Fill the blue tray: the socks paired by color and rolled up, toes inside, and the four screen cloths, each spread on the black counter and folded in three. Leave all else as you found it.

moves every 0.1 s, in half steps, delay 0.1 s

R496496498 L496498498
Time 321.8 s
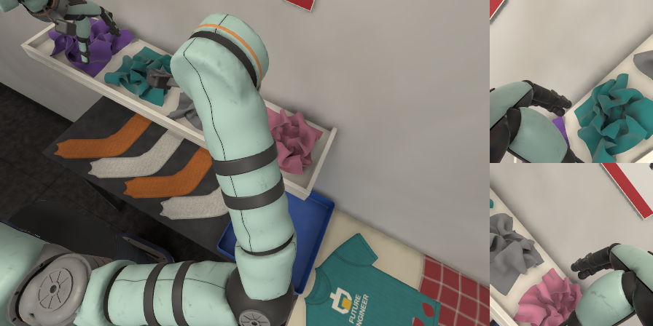C562 R506587324500600500539500592081t513490603i518589604m503589605e515594253 L437599370500600500461500408081t513510603i518411604m503411605e355574356

B499505498
B498517494
B497532488
B496544484
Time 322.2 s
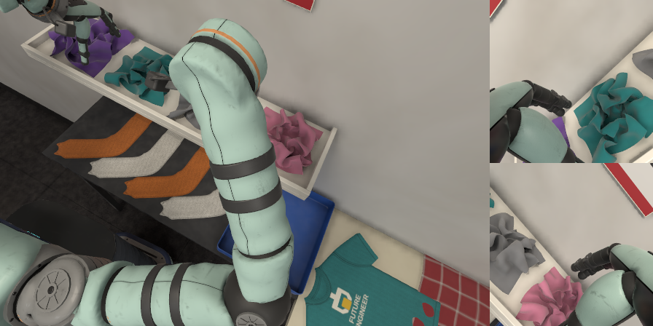C562 R503588323499600500541500591081t513490603i518589604m503589605e508594253 L435599370499600500459500409081t513510603i518411604m503411605e349574359

B496550482
B496549482
B496542484
B497529489
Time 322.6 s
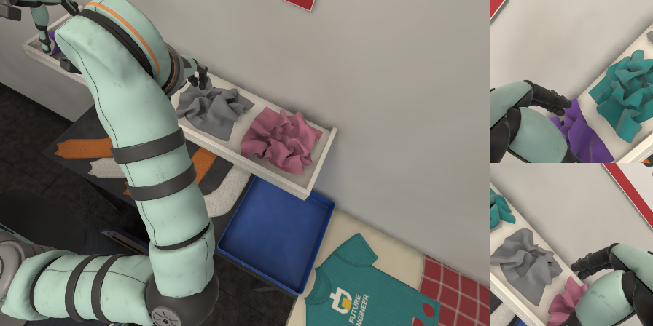C562 R482586326501600500545500589081t513490603i518589604m503589605e492594254 L416599376501600499455500411081t513510603i518411604m503411605e337574366

L524498488
hold
hold
hold
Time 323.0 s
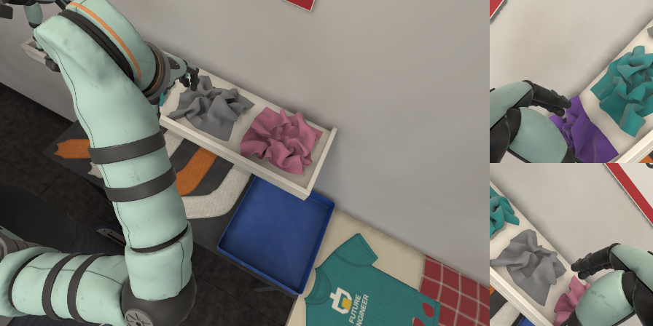C562 R483587324500600500546500589081t513490603i518589604m503589605e484594253 L417599375499600500453500411081t513510603i518411604m503411605e334574368

hold
hold
hold
hold
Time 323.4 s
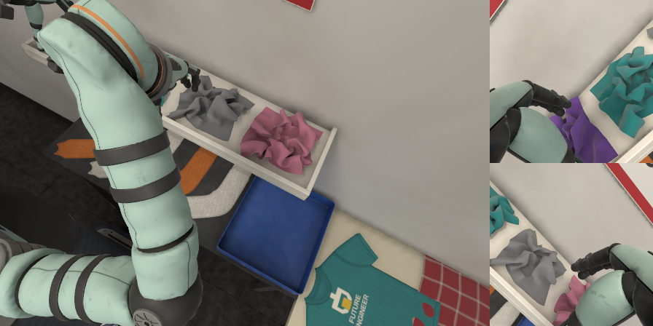C562 R480587325500600500546500589081t513490603i518589604m503589605e484594254 L415599376500600500454500411081t513510603i518411604m503411605e332574369

hold
hold
R492516496t500502501i500498501m500498500 L495504481500512500500t500498501i500502501m500502500
R477534501t500505501i500497501 L484512466500524500500t500495501i500503501
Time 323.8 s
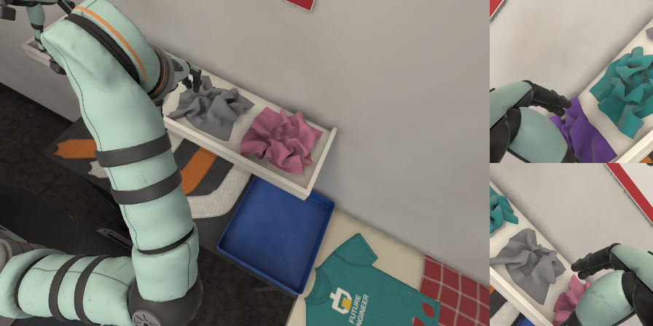C562 R481587325500600500546500589081t513490603i518589604m503589605e484594253 L416599375500600500452500412081t513510603i518411604m503411605e333574369

R470538502t500502501i500498501 L479516463500528500500t500498501i500502501
R472538500t500505501i500495501m500495500 L482514463500528500500t500495501i500505501m500505500
R476540499i500495500m500495500 L486514462499528498500i500505500m500505500
R482540497t500506500i500497500m500495500 L488516461500530500500t500494500i500503500m500505500
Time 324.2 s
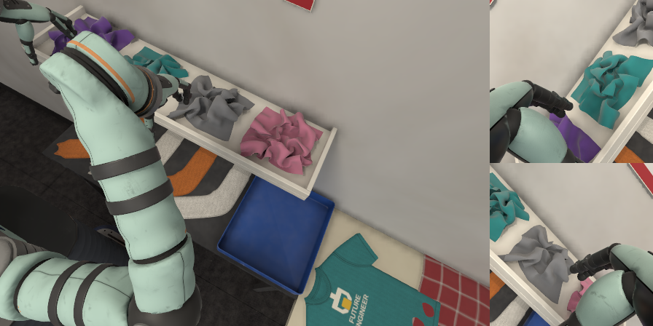C562 R475598325501600500546500589076t513495605i518582606m503585605e485597247 L413604366500600500433501426076t513505605i518418606m503415605e328577373

R483540499i500501499m500495500 L488516461498530501500i500499499m500505500
R479542500t500504500i500500498m500495500 L491518461498528501500t500496500i500500498m500505500
R471550496t500503500i500497498m500495500 L499534462500530500500t500497500i500503498m500505500
R465558490t500507500i500502499m500498500 L509552464499532498500t500494500i500497499m500502500
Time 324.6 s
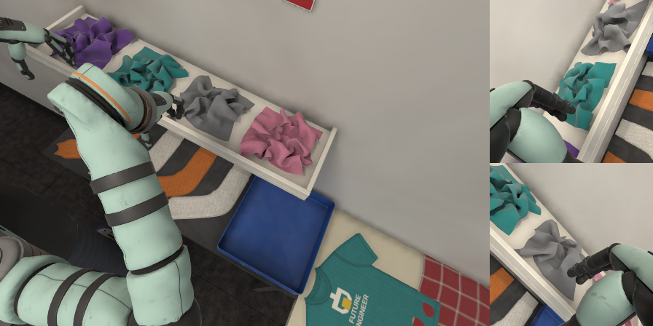C562 R472607325500600500546500589067t513500605i517579607m503580605e485599244 L412608358500600501420500441067t513500605i517421607m503420605e327580376

R466562487t500519500i500495501m500494500 L514558464497534500500t500482500i500504501m500506500
R467562489t500503500i500498500 L516558466498534501500t500497500i500502500e528560524
R476560494t500500499i500498499 L513558476500526500500t500499500i500505499e524560522
R486558499t500495500i500496499m500497500 L511558488500520500500t500501500i500501499m500501500e518558519
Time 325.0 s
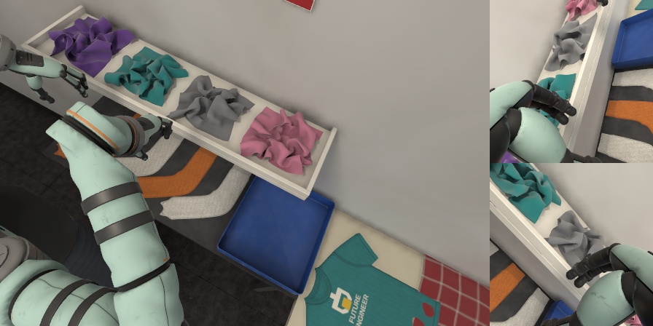C562 R466622323501600500546500589052t513510605i517575606m504574605e483600237 L415621351500600500407500462053t513490605i517424607m504426605e331591381

R490556503t500505500i500502500 L509558492500518500500t500492499i500498500m500502500
R490556503t501514499i500498501m500496500 L509558492499518498500t500500499i500501500m500502500
R488556502t500501500i500497500m500498500 L509558492499518498500t500501500i500503500m500503500
R490552501i500499499m500499500 L509554492500516500500i500502499
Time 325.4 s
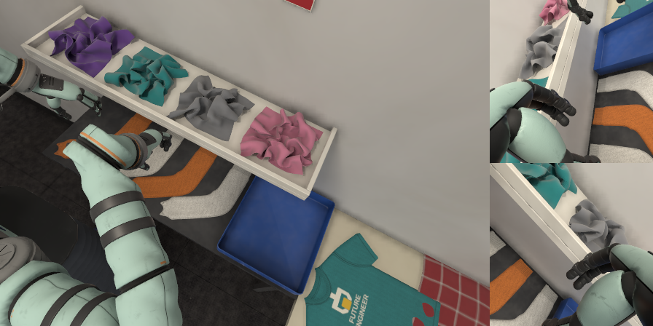C562 R464637324500600500546500589044t513515604i517574606m504570605e482601235 L419637349500600500403500478051t513490604i517425606m504428605e335606385

R493530501i500500499 L503530495500510500500i500503499m500501500
Ri500498499 Lt500499500i500499500
R496498498i500497500 L496498498t500501500i500503500
Rt500499500
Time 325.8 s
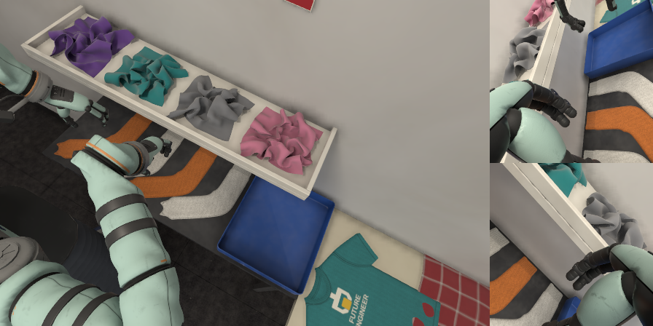C562 R463641324500600500546500589050t513509605i517572605m504571605e483602235 L420641349500600500402500482051t513491605i517427605m504429605e336610386

Lt500501500
hold
R497496500
R494494500 L494494500
hold
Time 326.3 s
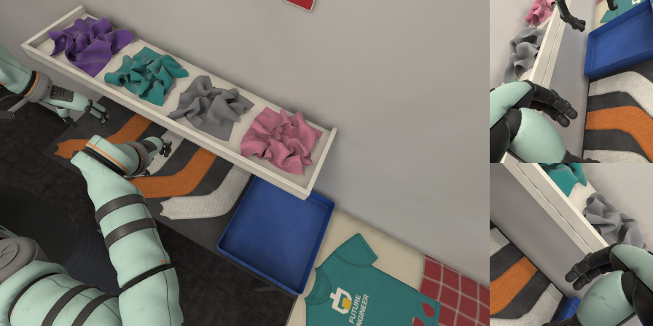C562 R463641324500600500546500589050t513508605i517571605m504571605e483602235 L420641349500600500402500482050t513492605i517429605m504429605e336610386

hold
hold
L496500498
R497504500e501508502 L497506500e500502500
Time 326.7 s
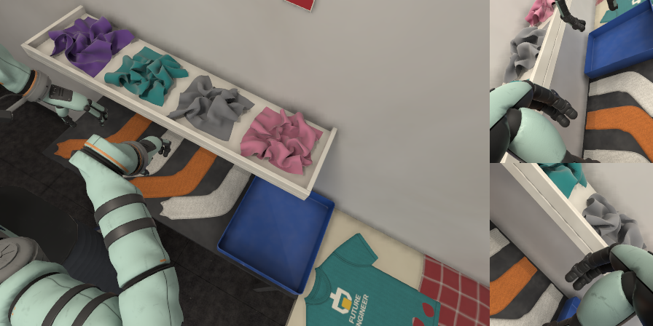C562 R463641324500600500546500589050t513508605i517571605m504571605e483602235 L419640349500600500402500482050t513492605i517429605m504429605e335610386

R497516500e503520503 L497516500e498504501
R497526500e503530503 L497526500e498512504
R497532500e501534502 L498532501e500518506
R497542500500502500500e498536501 L498540501e501526507
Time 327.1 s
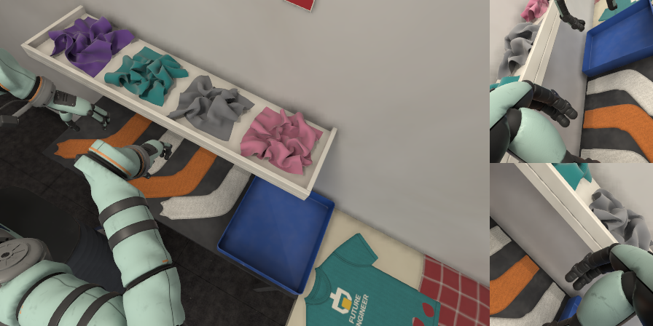C562 R463647324500600500546500589050t513508605i517571605m504571605e483607235 L419647349500600500402500482050t513492605i517429605m504429605e335612387

R498546501e498538501 L497546500498500501500e502530509
R498546501500500500500e497540500 L497546500e504534507
R497540500e497538500 L497540500e505534509
R496538498e496534498 L496540498e505536509
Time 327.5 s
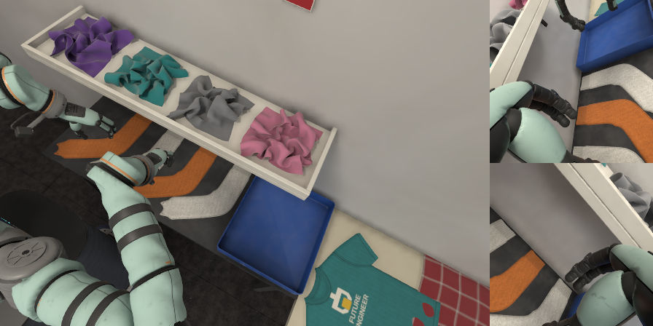C562 R463658325500600500547500588050t513508605i517571605m504571605e482615235 L420658349499600499402499482050t513492605i517429605m504429605e336620388

R497536497e493530498 L496538498e505534509
R499538498498500501500e488522495 L497536500e505532509
R498542501e486520499 L497538500e506536510
R500550506497500503500e494528508 L497540500e507538512
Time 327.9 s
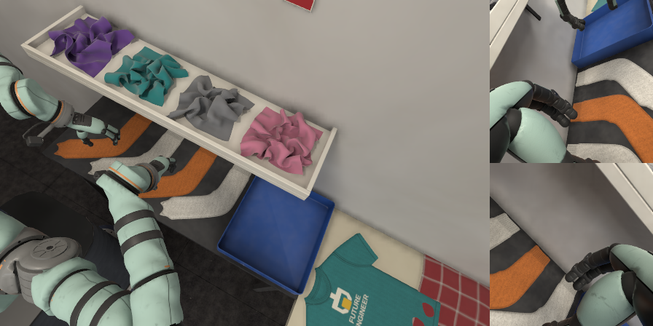C562 R463668325499600499547501588050t513508605i517571605m504571605e480621235 L420667349499600499402499482050t513492605i517429605m504429605e337627390

R502556509496500501500e504540517 L497542500e507536512
R505560512494500502500e512548524 L497542500e507536512
R505562512494500502500e515552524 L499540498e507536512
R503562510494500502500e515552524 L499538498e509536511
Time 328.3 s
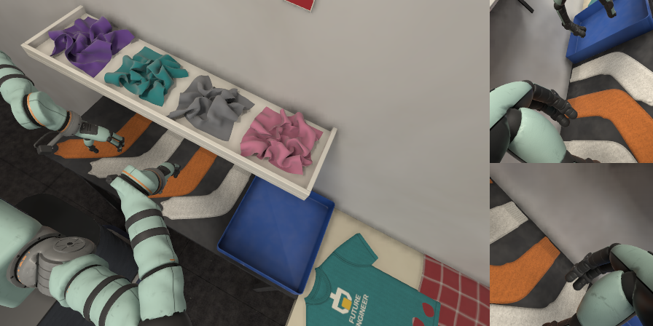C562 R464680327498600495547505588050t513508605i517571605m504571605e481627238 L420676349499600499402499482050t513492605i517429605m504429605e338633392

R503562510495500504500e515552524 L496538498e507536512
R503560510495500504500e516554526 L496536498e507536512
R503558510494500502500e516552526 L496534498e507534512
R503558510494500502500e513550525 L497534500e507534512
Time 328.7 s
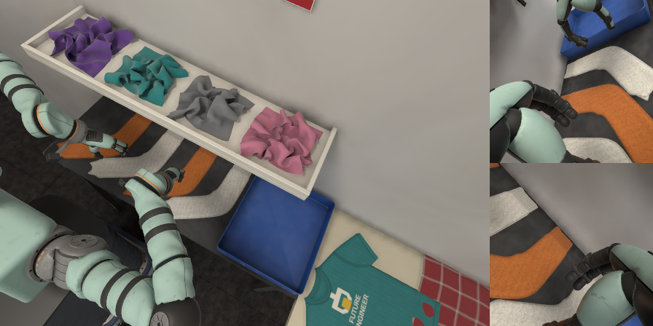C562 R466694329495599491546510588050t513508605i517571605m504571605e483638242 L420685349499600499402499482050t513492605i517429605m504429605e340641395

R503562510493500504500e515554527 L497536500e509534511
R505568512493500504500e519560529 L497538497e509534511
R505570512493500504500e519560529 L497536497e509532511
R503560510494500502500e512552524 L496530495e508528509
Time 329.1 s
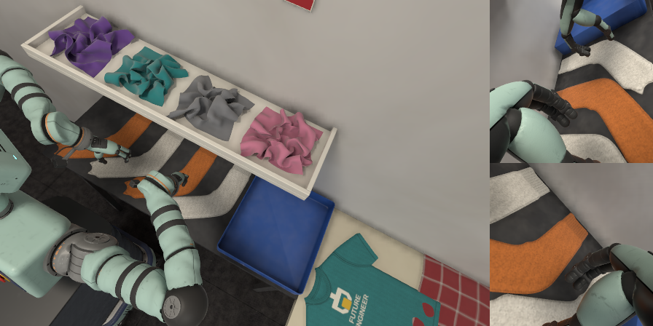C562 R467709332492599486546516587050t513508605i517571605m504571605e486650248 L420694349499600499402499482050t513492605i517429605m504429605e342647397

R502546506496500501500e503538516 L495520497e505524506
R501528502497500503500e502526512 L495510497502500499500e501512502
R499510498498500501500e506516508 L496500495e499500498
L496496495
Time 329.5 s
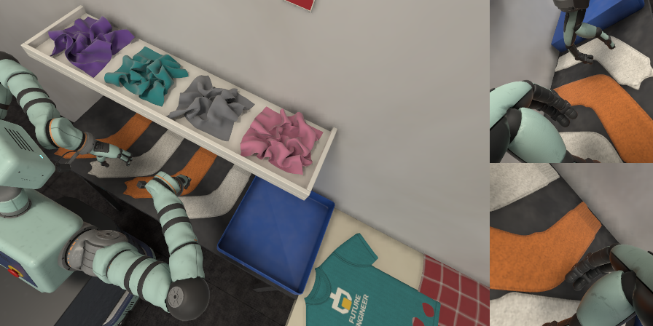C562 R468719334491598482546520587050t513508605i517571605m504571605e487657251 L419698349500600500402500482050t513492605i517429605m504429605e343651397

hold
hold
hold
hold
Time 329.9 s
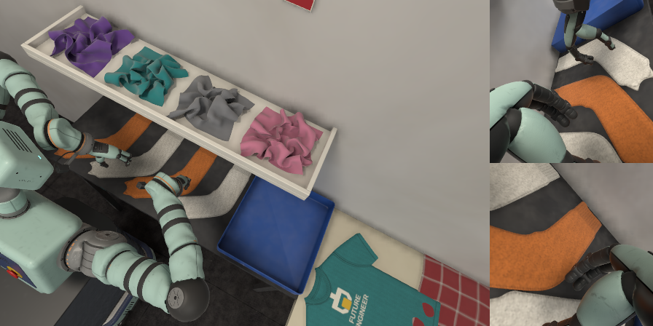C562 R468719333491598483546520587050t513508605i517571605m504571605e487658251 L419698349500600500402500482050t513492605i517429605m504429605e343650397

R498498501 L498498501 B499501500
R502498506 L502498506 B496501500
R505498509 L505498512 B493500500
R507496512 L507498512 B490500500
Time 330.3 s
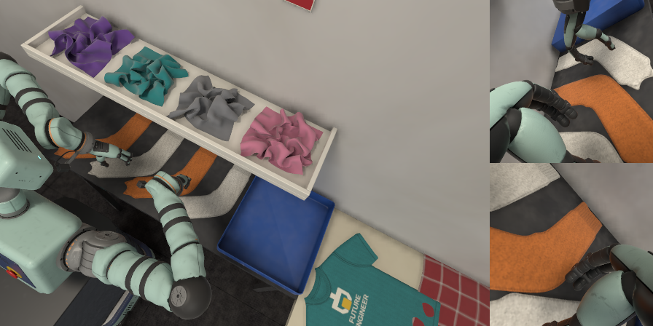C562 R468719334491598482546520587050t513508605i517571605m504571605e488660252 L419698349500600500402500482050t513492605i517429605m504429605e342651396

R511498517 L510498515 B488501500
R513498518 L511498519 B487501500
R512498521 L511500525 B486501500
R512498521 L512500524 B486501500
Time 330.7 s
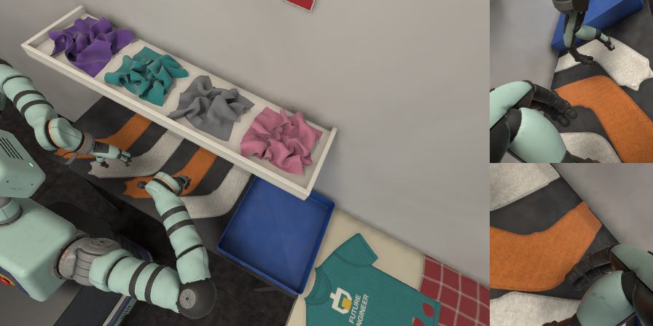C562 R468719334490598482546520587050t513508605i517571605m504571605e491668252 L419698348499600500402499482050t513492605i517429605m504429605e340653394

R511498519 L512498521 B487501500
R513498518 L511498519 B488501500
R510498515 L507498518 B489501500
R505498512 L506498513 B492501500
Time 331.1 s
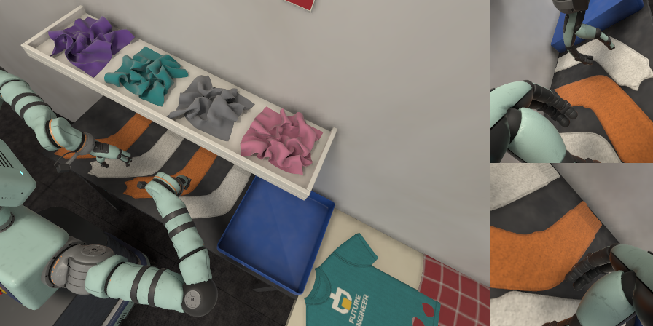C562 R468719333490598482546520587050t513508605i517571605m504571605e492676252 L419698349499600500402499482050t513492605i517429605m504429605e337655390

R502498509 L504498507 B495500500
hold
hold
hold
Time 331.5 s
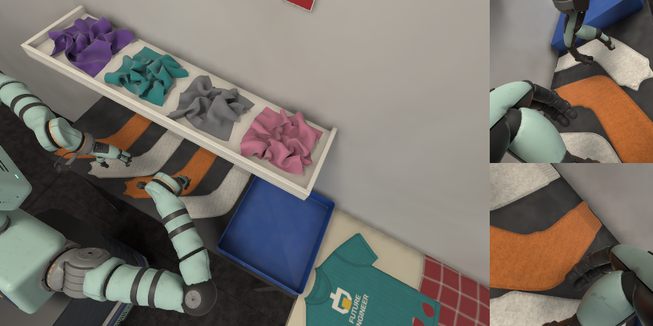C562 R468719333491598482546520587050t513508605i517571605m504571605e491679253 L420698348500600500402500482050t513492605i517429605m504429605e336656388

hold
hold
hold
hold
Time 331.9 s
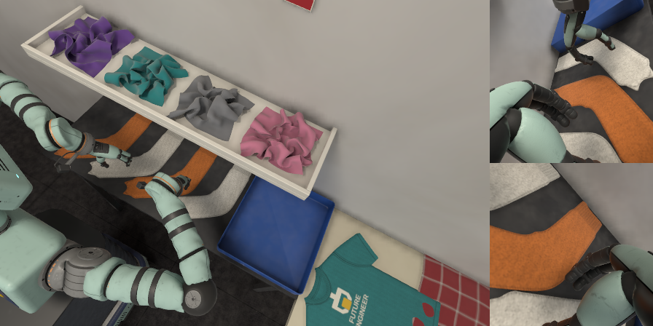C562 R468719333491598483546520587050t513508605i517571605m504571605e491679252 L419698348500600500402500482050t513492605i517429605m504429605e336656388

R510502531505500496500 L500516497500502500500t500499500m500501500
R522508560510500494500 L503536495500504500500i500501500
R528512573512500495500t500504500i500497500m500498500 L507546496500506500500t500496500i500503500
R528510573512500493500t500502500i500498500 L508544494499506498500t500498500i500502500m500501500
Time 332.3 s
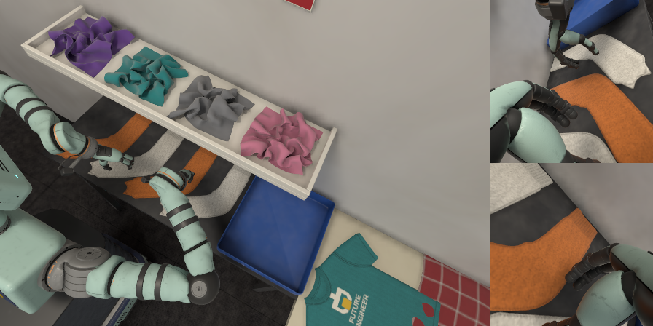C562 R472721344493599488546514588049t513509605i517570605m504570605e494688261 L421705348499600500401499485049t513491605i517430605m504430605e338661390

R525508570514500491500t500504500i500497500 L506542492499506498500t500496500i500503500m500502500
R525508570514500491500t500501500i500499500 L505542493502506499500t500499500i500501500
R526510572512500493500m500499500 L505542493502506499500
R527512569512500493500 L506542495500506500500
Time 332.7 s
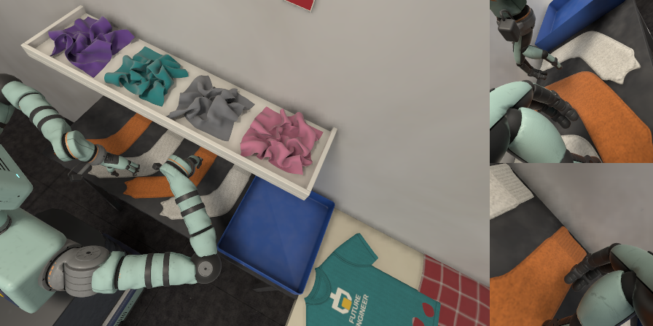C562 R478723358497600495547506588044t513511605i517568605m504569605e494695270 L422714347500600500401500489044t513489605i517432605m504432605e341666391

R524516563509500495500 L506544495
R522520557e486544548 L505542493
R522522554 L503540495
R521522553 L503542495
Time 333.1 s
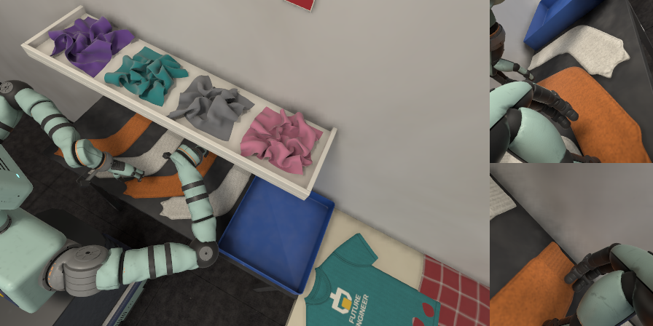C562 R485729374499600499547501588044t513511605i517568605m504568605e491705284 L424725346499600500400499491044t513489605i517432605m504432605e344674391

R521522553i500499500m500499500 L505542496m500501500
R520522549 L503540497
R512512529 L500522497
R502502509 L497504497
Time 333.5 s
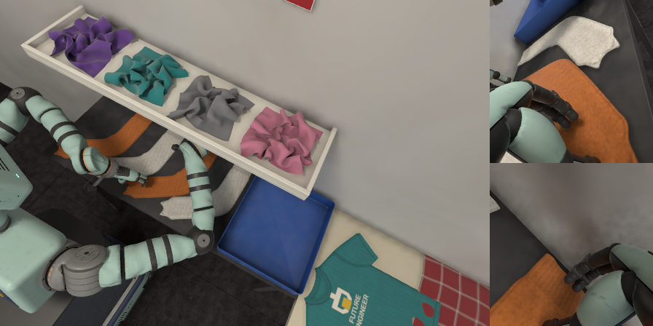C562 R489734384499600499547501588043t513511605i517567605m504567605e488709292 L426733345500600500400500491044t513489605i517432605m504433605e346681391

hold
hold
hold
hold
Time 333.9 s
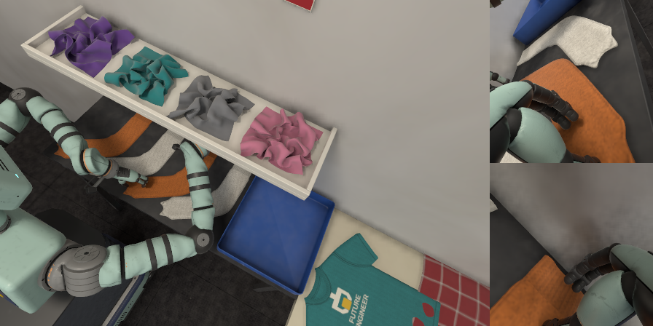C562 R489733383500600500547500588043t513511605i517567605m504567605e488709292 L425733345500600500400500491044t513489605i517432605m504433605e346681391

L500498500
R499496498
hold
hold
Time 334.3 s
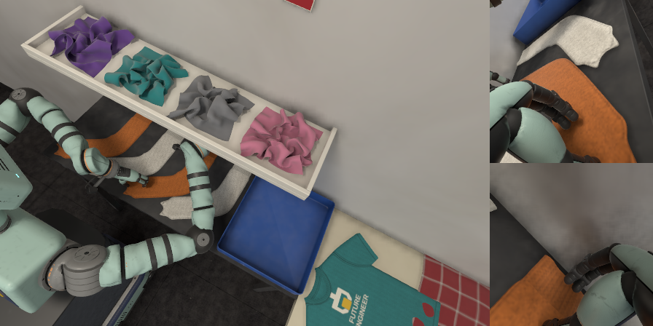C562 R489734384500600500547500588043t513511605i517567605m504567605e488709292 L426733345500600500400500491044t513489605i517432605m504433605e346681391

hold
R499502498 L497504500
R499508498 L499512498
R497510500 L499514498
R497510500 L497512500
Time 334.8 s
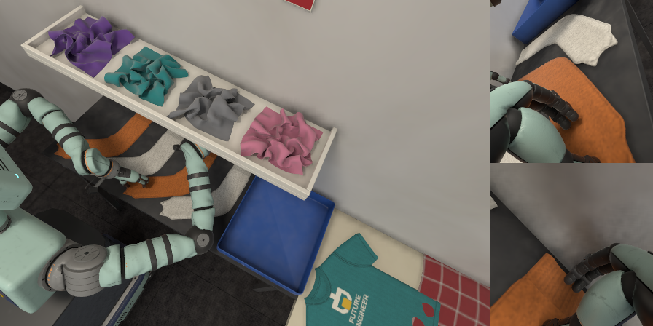C562 R489735383500600500547501588043t513511605i517567605m504567605e488710291 L426735345500600500400500491044t513489605i517432605m504433605e347683391

L497506500
hold
hold
hold
hold
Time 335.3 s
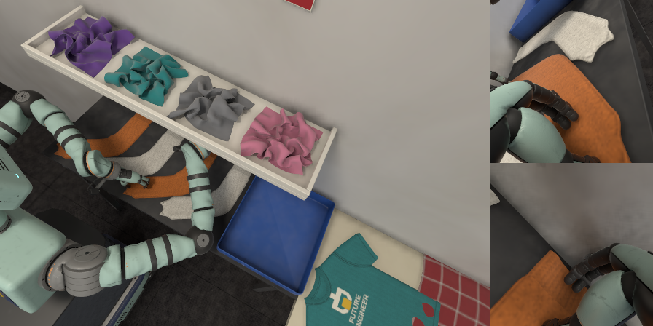C562 R489737384500600500547500588043t513511605i517567605m504567605e488711291 L426737345500600500400500491044t513489605i517432605m504433605e347684391

R497500500 L496500498
R497504500 L496502498
R496504498 L499502498
R497504497 L499502498
hold
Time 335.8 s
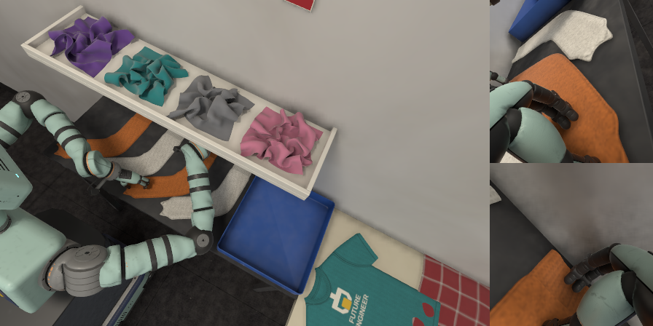C562 R489738384500600500547500588043t513511605i517567605m504567605e488711291 L426738345500600500400500491044t513489605i517432605m504433605e347684391

L497500500
Li501501500
hold
Rt500503500i500497500m500497500 Lt500498500i500503500m500503500
Rt500506500i500496500m500498500 Lt500495499i500503500m500502500
Rt501515497i500490498m500495499 Lt501484497i499510499m500505499
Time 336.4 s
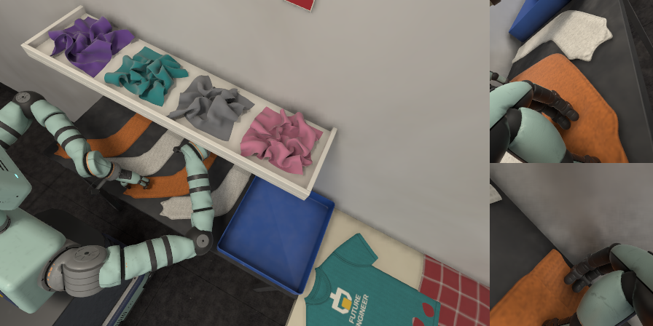C562 R489738384500600500547500588040t513513605i517566605m504566605e488711291 L426738345500600500400500491041t513488605i518434605m504434605e347684392

Rt502524494i500484497m500492498 Lt502474494i500516497m500508498
Rt502525493i500483496m500490498 Lt502474493i500518496m500510498
Rm500491499 Li500515496m500509498
Rt500508498m500494500 Lt500492497i500509498m500507499
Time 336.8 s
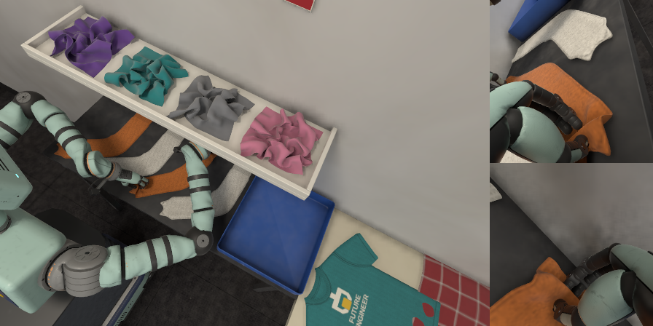C562 R489738384500600500547500588007t515535600i517550602m504558603e488712291 L426738345500600500400500491006t515464599i518449602m504442603e347685392

Rt500501500i500497500m500496500 Lt500500501i500503500m500505500
Rt500502500i500496500m500496500 Lt500499501i500504500m500504501
Rt500502500
Rt500505499i500494499m500496500 Lt500495499i499506499m500504500
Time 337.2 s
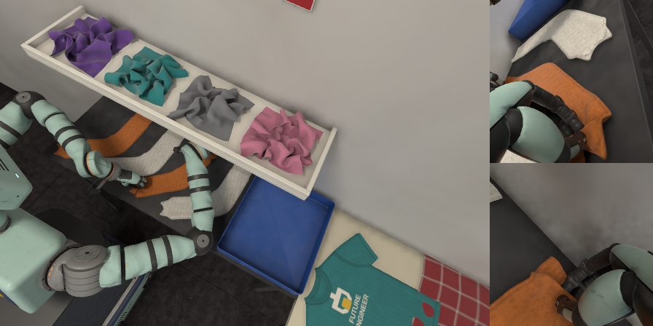C562 R489738383500600500547500588002t514536600i518549603m504552603e488712291 L426738345500600500400500491001t514463600i518451603m504448603e347684392

Rt501510496i499491497m500495499 Lt500492497i499508497m500505499
Rt501514494i499489496m500494498 Lt501489496i499511497m500506499
R497498500t502517492i499486494m500493498 Lt502484492i500514494m500506498
Rt502518492i500485494m500493498 Lt502483492i500516494m500506498
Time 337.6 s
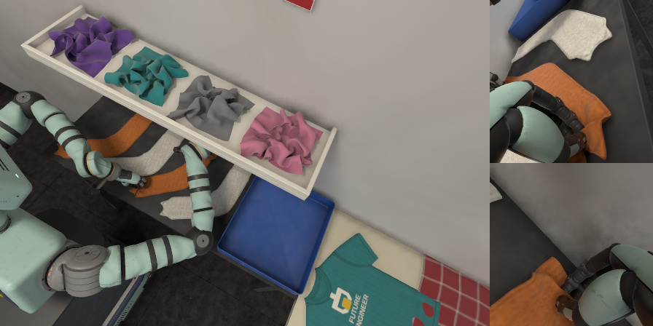C562 R489738383500600500547500588000t514537601i517548604m504550603e488711291 L426738345500600500400500491000t514463601i517451604m504453603e347684392

Rt502518491 Lt502482491i499517493m500506498
Rt502519490i499483493m500492497 Lt502482491
Rt502520490 Li496516493m500506498
Rm501492497 Lt502481490i496517492
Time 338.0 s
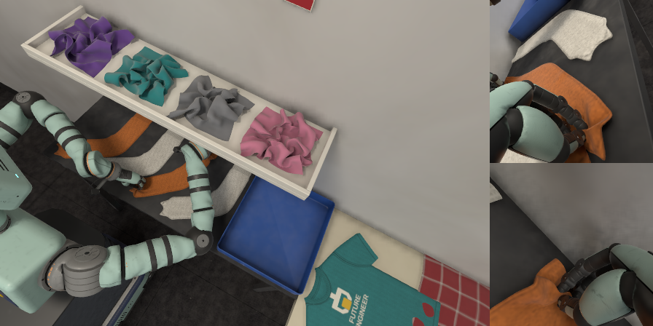C562 R489738384500600500547500588000t512539600i521545603m503548604e488711291 L426738345500600500400500491000t514461601i521453604m503455603e347684392

Li496518492m501506497
Rt504519490i496486493m501491496 Li498519491m501507497
Rm500491496 Lt504481489
hold
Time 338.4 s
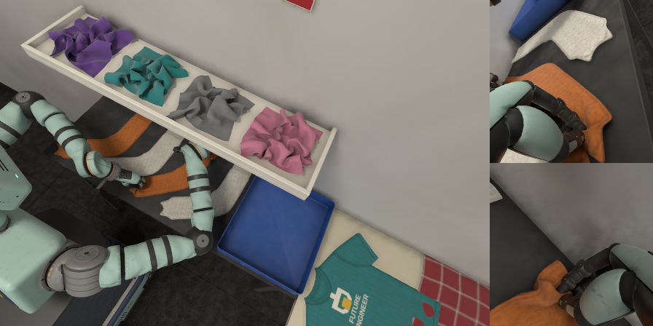C562 R489738384500600500547500588000t511540601i518545604m504548604e488711291 L426738345500600500400500491000t513460601i518452605m504455603e347684392

Ri500484493 Li499520490
Lt504481489
Ri501484492
R499496498502500499500t506520489 L497496500
